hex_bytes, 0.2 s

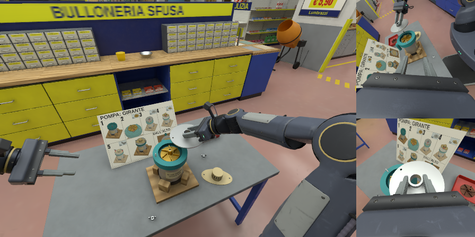R 45 458 514, -72 58 39, 48 0 88, 38. L -317 391 295, 81 51 30, 9 40 -91, 40. Camera 739, 0 60 80, 100 0 0

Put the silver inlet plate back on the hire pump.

88C63B8FF89D7FA792FF5800800800800800800A25
